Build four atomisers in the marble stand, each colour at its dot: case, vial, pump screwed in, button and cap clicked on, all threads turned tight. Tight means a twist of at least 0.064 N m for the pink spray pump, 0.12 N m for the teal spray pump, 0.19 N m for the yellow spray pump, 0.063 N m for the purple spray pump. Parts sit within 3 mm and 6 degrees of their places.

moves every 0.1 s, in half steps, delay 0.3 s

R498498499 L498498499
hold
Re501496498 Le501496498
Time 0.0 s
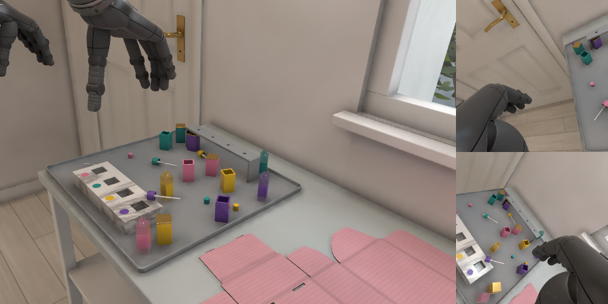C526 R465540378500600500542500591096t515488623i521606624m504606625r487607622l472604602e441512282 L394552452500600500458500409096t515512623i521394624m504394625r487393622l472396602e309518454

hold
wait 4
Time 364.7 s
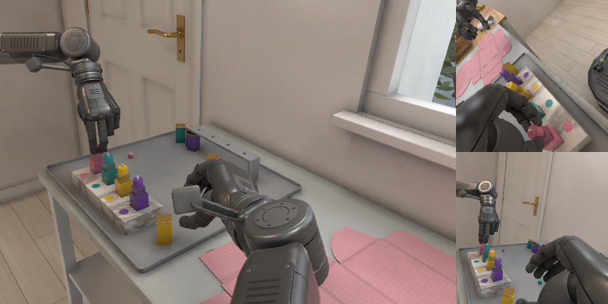C526 R490577365446570546510450586036t515521624i521572625m504572625r488573622l472575609e494555248 L431592439500600500453500588011t515466624i524440625m506439624r490457556l478458551e344548457

L498498499500486500500t500502500i500498500m500498500e490492501
L498498501502454501500t500502500i500498500m500497500
L498498501502422501500t500503500i500497500m500497500
L498498501502398499500t500502500i500499500m500499500
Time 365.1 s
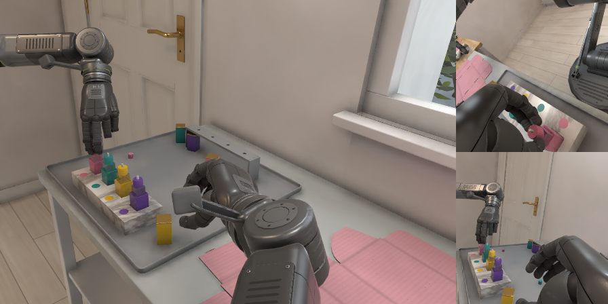C526 R490577364446570546510450586036t515521624i521572625m504572625r488573622l472575609e494555248 L431592439500600499472501596015t515468624i524438625m506438625r490457556l478458551e352549458

L498498499499388498500e414484488
L498498499499392498500t500501500i500499500m500499500r500501502l500501501
L498496499499400498500t500502500r500500504l501502505
L499498498499406498500r500501504l500501503
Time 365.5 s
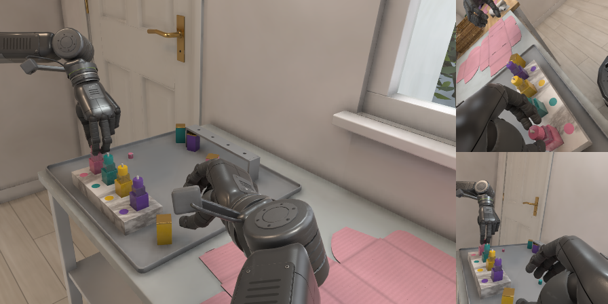C526 R490577365446570546510450586036t515521624i521572625m504572625r488573622l472575609e494555248 L431592439499600501428499569020t515471624i524436625m506435625r490457556l478458551e341548457

L499498498499406498500i500499500r500503504l501502505
L499498498500406500500r500502504l500501504
L500496500500402500500r500501505l501501504
L500496500500398500500i500499501m500499501
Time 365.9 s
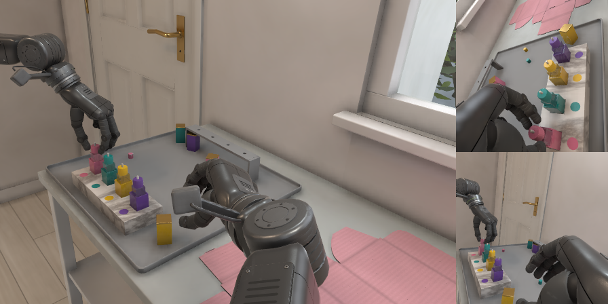C526 R490577365446570546510450586036t515521624i521572625m504572625r488573622l472575609e494555248 L431592439500600500400500510023t515472624i524435625m506434625r490458560l478460554e330545455

L500498500500390500500
L500498500502384499500r500500501l500500501
L500498500502386499500t500496501i500506500m500506500e618502510
L500498500502394499500
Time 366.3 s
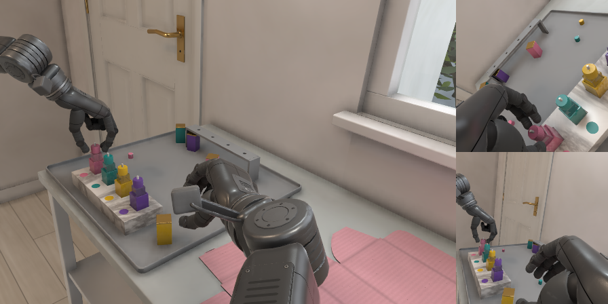C526 R490577365446570546510450586036t515521624i521572625m504572625r488573622l472575609e494555248 L431592439500600499415499448024t515472624i524433625m506433625r490460565l479461559e334545456

L498498501501418502500t500495500i500505500m500505500e593490498
L498500499501450502500t501495499i499504499m500503499
L496498501t501488496i499506498m500506497r500500498l500500498
L496498501501500502500t502484494i498508497m500508496r500500497l501500497
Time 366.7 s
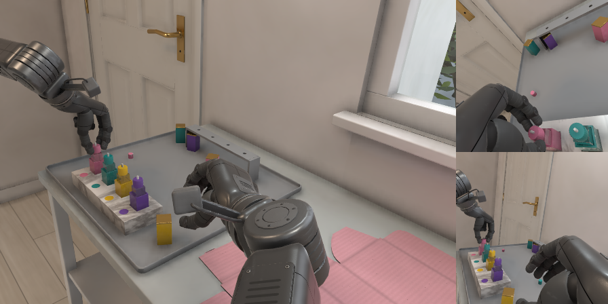C526 R490577365446570546510450586036t515521624i521572625m504572625r488573622l472575609e494555248 L431592439501600500470500404016t515469625i524438626m506438626r490460566l479461560e354546458

L496498501499530502500t501487496i499507498m500507497r500500497
L498500501498562501500r500500497l501499497
L498500501500592500500t501486496i499508498m499507497r500500497e399494502
L496500499500610500500t501487496i498507498r500500497l500500498
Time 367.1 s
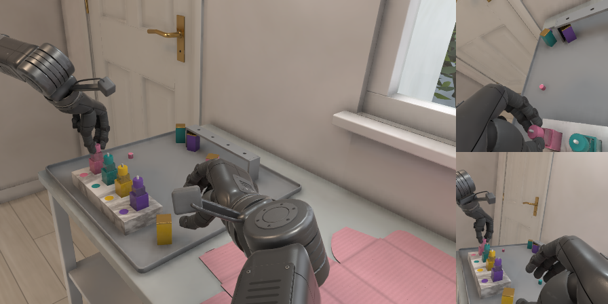C526 R490577364446570547510450586036t515521624i521572625m504572625r488573622l472575609e494555248 L431592439500600500482500402011t515466624i524440625m506440625r490460564l479461558e361545458

L496498499500616500500t501488496i499506498m500506498r500500497l500500498
L496498501499612498500t501491497i499505498m500504498l500500498
L498498501499606498500t500493498i499504499m500503499r500499497l500499498e426494484
L498498501499600498500i499503499m500503499l500499498
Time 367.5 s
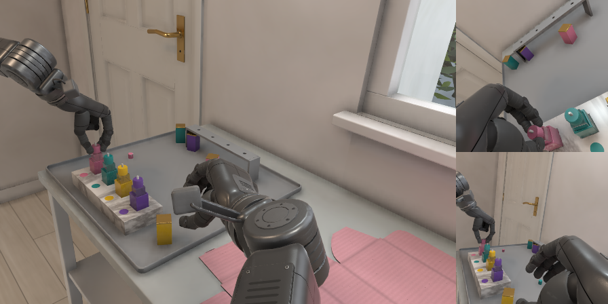C526 R490577364446570547510450586036t515521624i521572625m504572625r488573622l472575609e494555248 L431593439499600500429499430011t515467624i524441625m505440625r490460560l479460555e345544458

L500496500498598499500t499492498i499504499m500504499
L500498500498596499500r499499499l500499499
L500498500498594499500t499493498m500504499
L498498501499594498500i499504499m500503499r500498499
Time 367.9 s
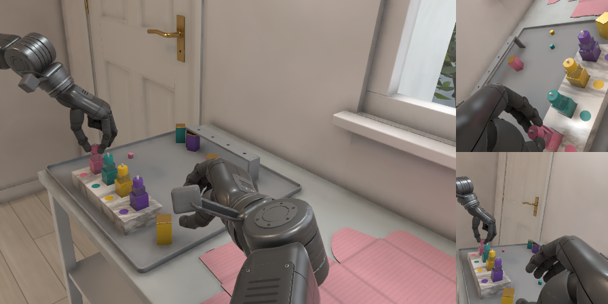C526 R490577364446570547510450586036t515521624i521572625m504572625r488573622l472575609e494555248 L431592439499600501400499491012t515467624i524440625m506440625r490459557l478459552e331544455

L498498501499606498500t500494499i499503499r500499500
L500498500500614500500t499495499m501502499r500499501l501500501
L499498498500612500500t499496499i500502499r500500502l501501502
L499498498500598500500t500497499i500501499m500501499l500501501
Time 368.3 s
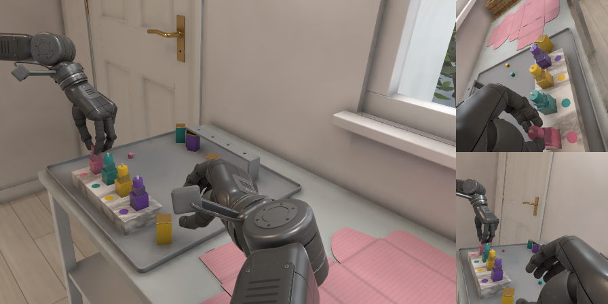C526 R490577365446570546510450586036t515521624i521572625m504572625r488573622l472575609e494555248 L431592439499600500410499544012t515467624i524440626m506440625r490458556l478459551e333545456

L498498499500564500500t500499500i500501500m499501500r500500499l500500499
L498498499500532500500t500501500i500499500m499500500
L498498499500506500500t500501500m500499500l500499499
L498498501500488500500t500502500i500498500m500498500
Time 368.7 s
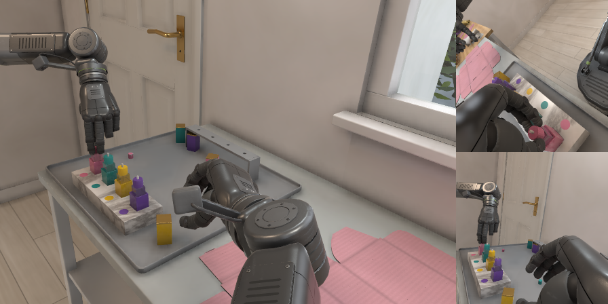C526 R490577365446570546510450586036t515521624i521572625m504572625r488573622l472575609e494555248 L431592439500600500466500594013t515468625i524440625m506440625r490458558l478459553e348549458

L498498501500456500500t500502500i500497500m500497500e461492500
L498498501502422499500t500504500i500494500m500495500r500501502l500500501
L498498499502396499500t500503500i500496500r500501504l501502504
L498498499502386499500t500501500r500501503l501502505
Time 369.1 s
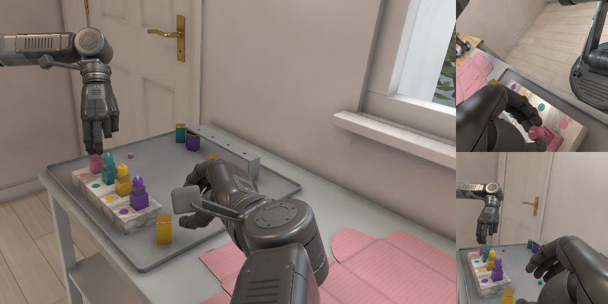C526 R490577364446570546510450586036t515521624i521572625m504572625r488573622l472575609e494555248 L431592439500600500468500595017t515470625i524438625m506438625r490458557l478458551e351549458

L498498499499392498500r500501506
L498498499499400498500l500500503e449482489
L499498498499406498500m501500500r500501504l500500502
L499496498499406498500r500500502l500500502
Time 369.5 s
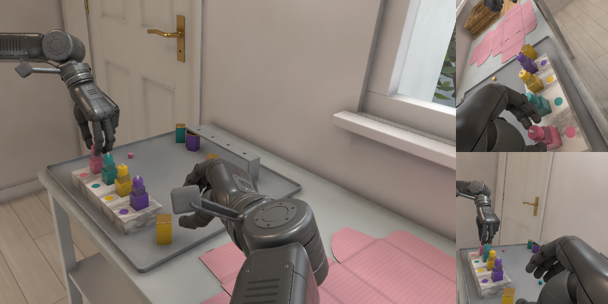C526 R490577364446570546510450586036t515521624i521572625m504572625r488573622l472575609e494555248 L431593439499600501416499554024t515473625i524434625m506434625r490459560l479460556e337547457

L499496498499406498500
L500498500500402500500r500500501
L500498500500398500500l501500501
L500498500500390500500
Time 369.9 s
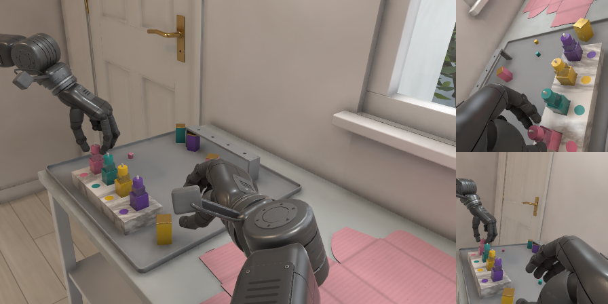C526 R490577365446570546510450586036t515521624i521572625m504572625r488573622l472575609e494555248 L431593439500600500400500495024t515473625i524434625m507434625r490460565l478460558e330544455

L500496500502384499500t500498500i500501500m500501500l500501501
L500498500502384499500t500494500i500505500m500505500
L500498500502392501500e619500504
L498498501501418502500t500498500i500501500m500501500e589488499
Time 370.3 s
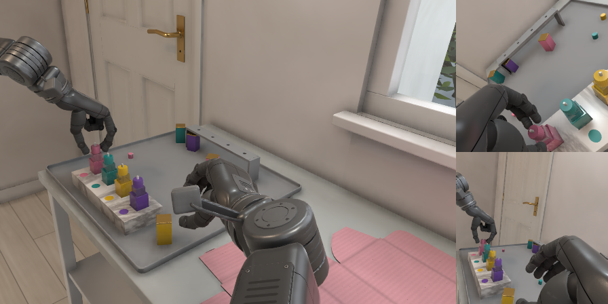C526 R490577365446570546510450586036t515521624i521572625m504572625r488573622l472575609e495555248 L431593439500600499426499433024t515473625i524434625m507434625r490460566l479460559e338545457

L498498501501452502500t501492498i499503499m499503499r500500499l501500499e555480496
L496498501501478502500t501485495i499506498m499506497r500500497l501500497
Lt502481493i498509497m499509496
Li498509497r500500497l501500497
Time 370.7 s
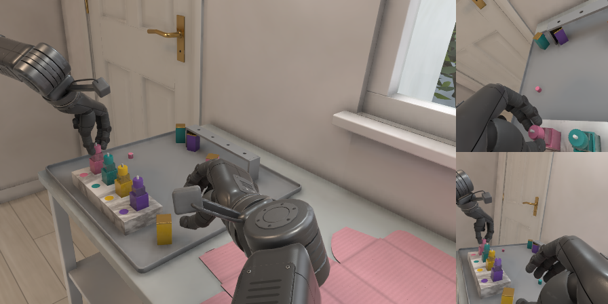C526 R490577364446570546510450586036t515521624i521572625m504572625r488573622l472575609e494555248 L431592439501600500480500402016t515468625i524437625m507437625r490460566l478461560e358545458

Lt502483494i498510497m500509496r500500497l501499497
Lt502482493i498511496m500510496r500500497
Lm500509496r500500497l500500498
L498498499500506500500t502483494m500508497r500500497l500500498e496490501
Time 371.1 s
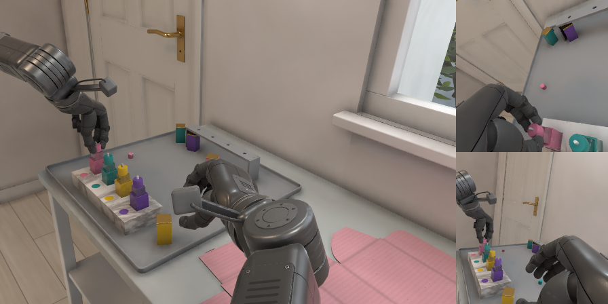C526 R490577364446570546510450586036t515521624i521572625m504572625r488573622l472575609e494555248 L431592439500600500485500401011t515464624i524438625m505439625r490460562l479461556e361544457

L498498499500516500500l500500498e484484502
L498498501500546500500
L498498501498576499500t502484494i499510497m500507497r499499498l500499499
L496500501498602499500t501485495i499509497l500499499e389498496
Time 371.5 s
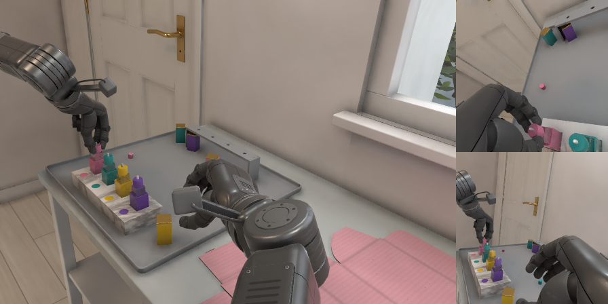C526 R490577364446570546510450586036t515521624i521572625m504572625r488573622l472575609e494555248 L431592439500600500484500401011t515465624i523438625m506440624r491460559l479461554e361543457

L496500499499614498500t501486495m500506497r500499499
L498498501499616498500r500498499l500499499
L498498501499610498500t500487496i498508498m500505498
L498498501499602498500t500486495
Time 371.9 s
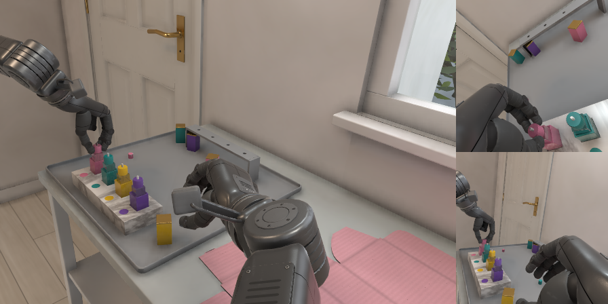C526 R490577364446570547510450586036t515521624i521572625m504572625r488573622l472575609e494555248 L431593439499600499437499423011t515465624i524438625m506440625r490459557l479460552e348542458

L498498501499596498500r500499499
L500498500499592498500e487496497
L500498500499592498500t501487496
L500498500499592498500t501488496
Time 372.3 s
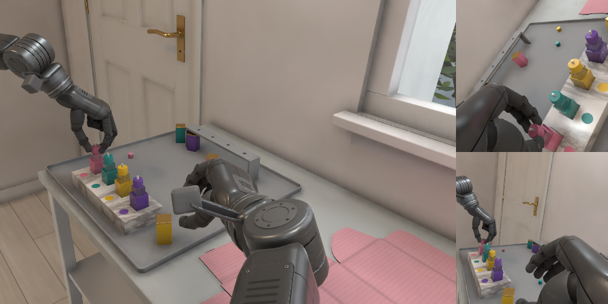C526 R490577365446570546510450586036t515521624i521572625m504572625r488573622l472575609e494555248 L431593439499600500401499483011t515465624i524438625m506440624r490458556l478459551e331542455

L500498500500600500500t500489496e544534511
L498500499500610500500i499507497m501504498
L498500499500614500500t500489497i499507498
L499498498499608498500
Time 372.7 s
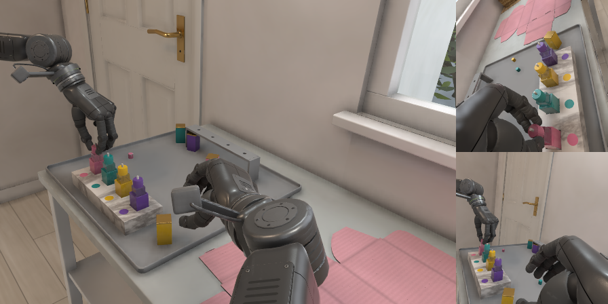C526 R490577365446570546510450586036t515521624i521572625m504572625r488573622l472575609e494555248 L431593439500600500409500542011t515465624i524438625m506440625r490457556l478459551e332543455

L499498498500586500500t500494498i499503499m500502499
L499498496500552500500t500500499i499500500m499500500
L498498499t500501500i500499500m499499500
L496498499500500500500t500501500i500498500m500498500
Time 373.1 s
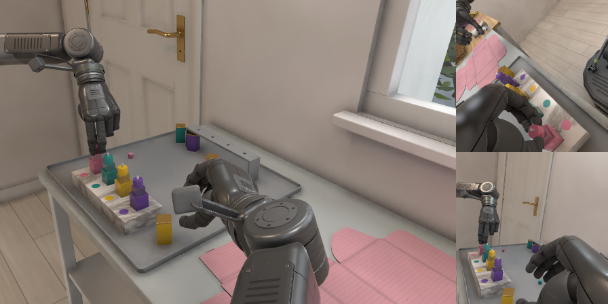C526 R490577365446570546510450586036t515521624i521572625m504572625r488573622l472575609e494555248 L431593439500600500459500591012t515466624i524439625m507440624r490457556l478459551e346548458

L496498501500474500500t500501500i500498500m500498500
L498498501500442500500t500502500i500497500m500497500e446490498
L498498501502410499500t500503500i500498500m500497500
L498498499502390499500t500502500m500498500
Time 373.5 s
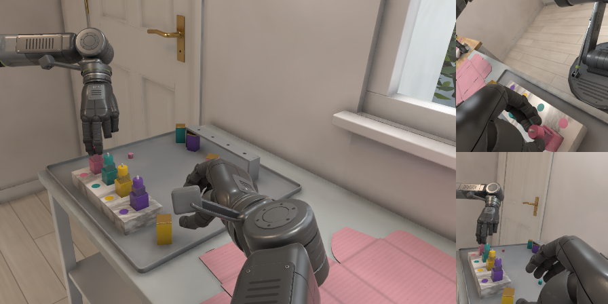C526 R490577364446570546510450586036t515521624i521572625m504572625r488573622l472575609e494555248 L431593439500600500473500596015t515468624i524437625m506438625r490457556l478459551e352549458

L498498499500388500500t500502500r500501502l500501501
L498496499499396498500i500499500m500499500r500501504l500501503
L499498498499402498500r500502507
L499498498499406498500l501501505e476484494
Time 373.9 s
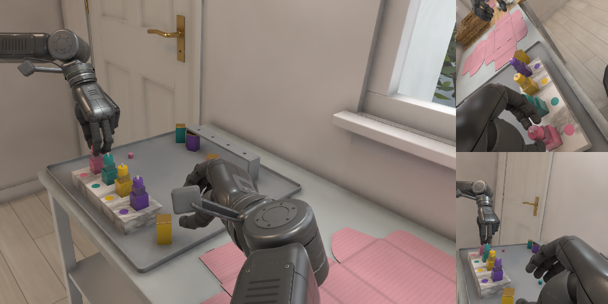C526 R490577364446570546510450586036t515521624i521572625m504572625r488573622l472575609e494555248 L431593439499600501423499563021t515471624i524435625m506435625r490457556l478459551e339547457

L499498498500406500500t501501500m500499501r500500502l500500504
L500496500500404500500r500500502l500500503
L500496500500400500500r500500502l500500502
L500498500501394498500
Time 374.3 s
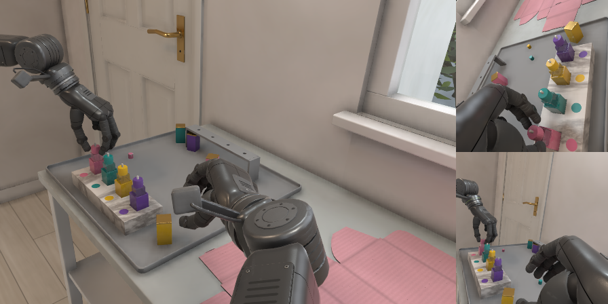C526 R490577365446570546510450586036t515521624i521572625m504572625r488573622l472575609e494555248 L431593439500600500400500504023t514472624i524434625m506434625r490460562l479460556e330545455

L500498500502388499500r500500502
L500498500500384500500t500498500i500502500m500503500l501501501
L500498500500388500500t500496500i500504500m500505500
L500498500501400502500i500504500m500505500e610500500
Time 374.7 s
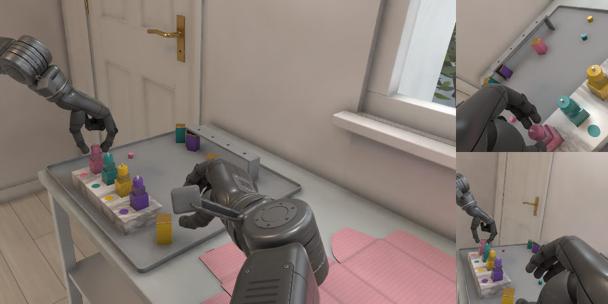C526 R490577365446570546510450586036t515521624i521572625m504572625r488573622l472575609e495555248 L431593439500600500419500441024t515473624i524434625m506433626r490459564l478460558e336545456

L498498499501430502500t500496500i500504500m500504500
L496498499501464502500t500499500i500501500m500501499
L496500499501492502500t500491498i499504499m500505498r500500499l500500499
L498500501501510502500t501481494i499508497m500509496r500500497l500500497
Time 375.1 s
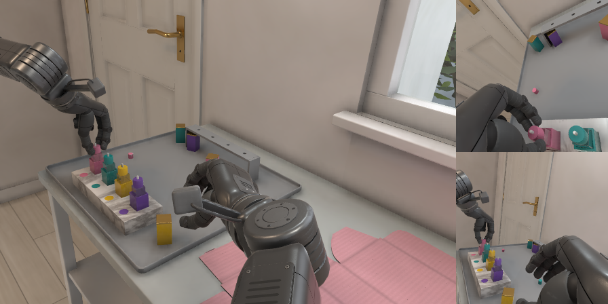C526 R490577365446570546510450586036t515521624i521572625m504572625r488573622l472575609e495555248 L431593439501600500475500403016t515469624i524438625m506438626r490460566l479461559e356546458

L498500501500542500500t502476491i498511496m500512495
L498498501500574500500t502479491r500500497l501500497e419490505
L496498501500602500500t502479492i498511496r500500497
L496498501500614500500t501481493l501499498
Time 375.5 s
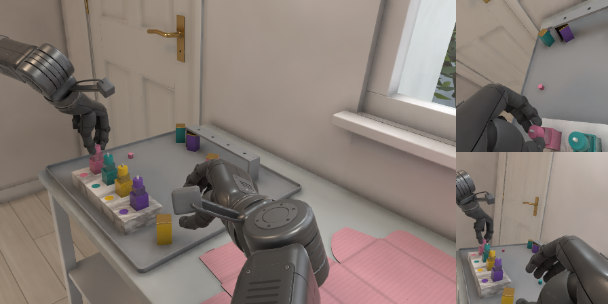C526 R490577364446570546510450586036t515521624i521572625m504572625r488573622l472575609e494555248 L431593439500600500479500402011t515466624i524440625m506440625r490460564l479461557e360546458

L496500499498614499500m499510496r500500497l500499498
L498498499498610499500t500483494i499509497m499509497l500500498e413494484
L498498501499602498500t500485495i499508498m500508497r499499497l500500498
L500498500499598498500t500486495m500507497l500499498
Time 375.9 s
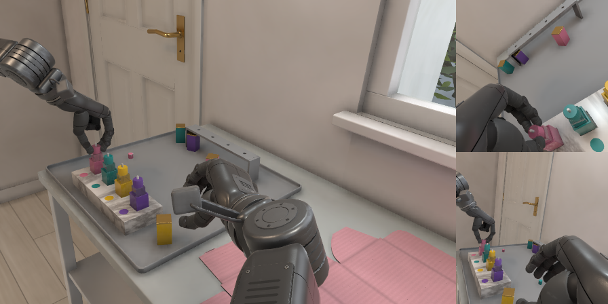C526 R490577364446570547510450586036t515521624i521572625m504572625r488573622l472575609e494555248 L431593439499600500424500435011t516466624i523440625m506441625r491460560l479460554e343545458

L498500501499596498500t500487496i499507498m500506498
L498498501498594499500t499489497i499506498m500505498r500499499l500499499
L498498501499594498500t499490497i499505498l500499499
L499498498500600500500t499491497i499504498m500504498r500499499
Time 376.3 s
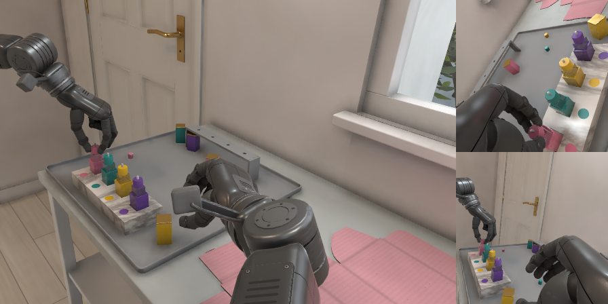C526 R490577364446570547510450586036t515521624i521572625m504572625r488573622l472575609e494555248 L431593439499600500400499497011t516466624i524440625m506441625r490459557l479460552e330544455

L499500498500610500500t499492498i499503499m500503499r500499499
L499498498500612500500i499504499r500499499
L499498498499608498500t500488496i499506498m500505498
L498498499499584498500t500494498i500503499m500503499
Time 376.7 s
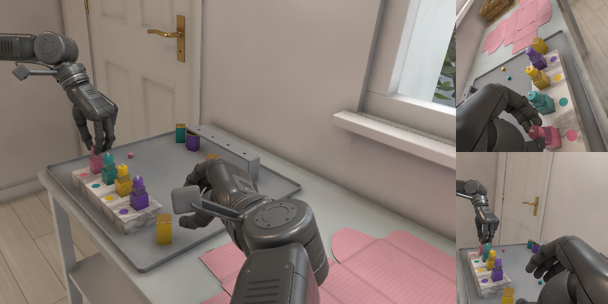C526 R490577365446570546510450586036t515521624i521572625m504572625r488573622l472575609e494555248 L431593439499600500418499557012t516467624i524440625m506440625r490458556l478459551e334546456

L498498499500552500500t500500499i500500499m500501500
Lt500501500i500499500m500499500
L498498499500500500500t500501500i500498500m500498500
L498500501500474500500t500502500i500497500m500497500e477492500
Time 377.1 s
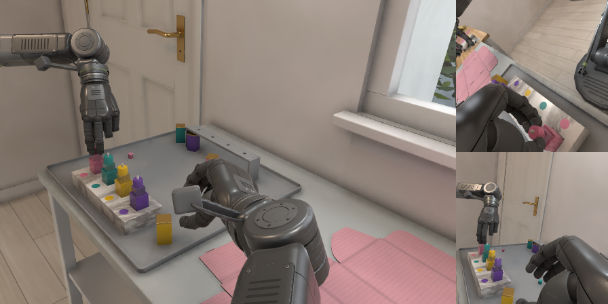C526 R490577365446570546510450586036t515521624i521572625m504572625r488573622l472575609e494555248 L431593439500600500468501595012t516467624i524440625m506440625r490457556l478458551e349549458

L498500501500442500500t500502500i500497500m500497500
L498498501502410501500t500503500m500497500
L496498499500392500500i500498500m500496500r500501502l500501502
L498498499499388498500t499502500r500501504l500501503e418482487
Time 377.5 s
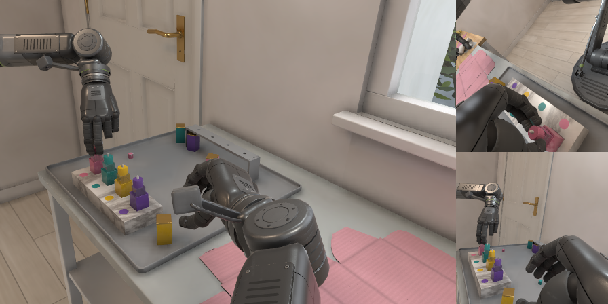C526 R490577364446570546510450586036t515521624i521572625m504572625r488573622l472575609e494555248 L431593439500600500463500593018t516470624i524437625m506438625r490457556l478458551e351549458

L498498499499394498500i500499501r500503505l501502506
L499496498499402498500i500499501r500501506
L499498498500406500500l500500503
L499496498500406500500r500499503l500500502
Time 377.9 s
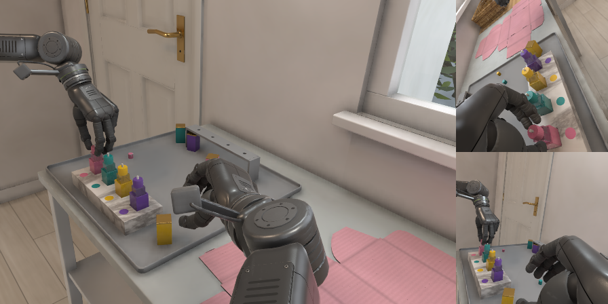C526 R490577365446570547510450586036t515521624i521572625m504572625r488573622l472575609e494555248 L431593439500600500413500549023t516473624i524435625m506434625r490459559l478460553e336547456

L499498498500404500500r500500502l500500502
L500498500499400498500r500500502
L500498500502394499500l500500501
L500496500502388499500
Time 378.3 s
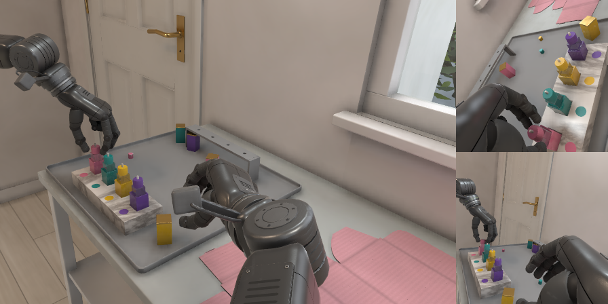C526 R490577365446570546510450586036t515521624i521572625m504572625r488573622l472575609e494555248 L431593439499600500401499489024t515473624i524434626m506433625r490459564l479461558e330545455

L500496500502384499500t500498500i500504500m500503500
L501498502500388500500t500496500i500506500m500505500e616504509
L500498500501400502500m500505500e612494501
L498498501501432502500t500496501m500504500e580484496
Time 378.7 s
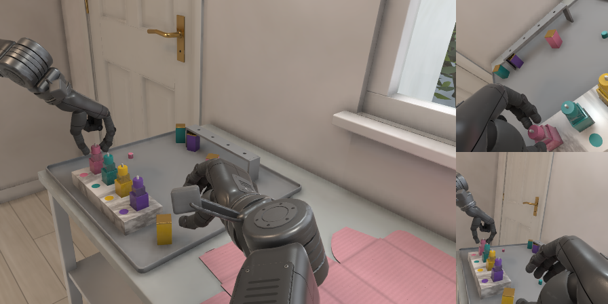C526 R490577365446570546510450586036t515521624i521572625m504572625r488573622l472575609e494555248 L431593439500600500431500427024t515473624i524434626m506433625r490459566l478461559e340546457

L496498499501464502500t500501500m500501499
L496498501501486502500t501494498i499504499m500504498r500500499e518488497
Lt501489496i499507498m500505497r500500497l501500497
Lt501484495i499509497m500507497
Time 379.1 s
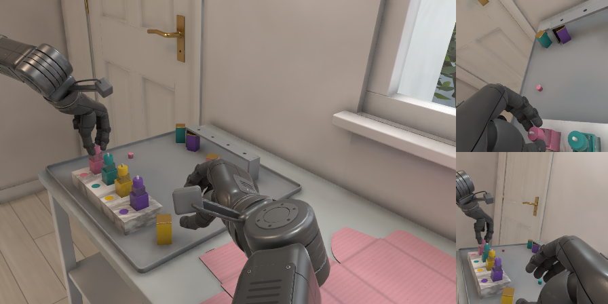C526 R490577365446570546510450586036t515521624i521572625m504572625r488573622l472575609e495555248 L431593439501600500481500402016t515470625i524440626m506438626r490459566l478461559e359545458

Lt502482494i498510496m499509496r500500497
Lt502481493i498510496r500500497l501500498
Lt502480493i498511496m499510496l500500498
Lm500510496r500500497l500500498
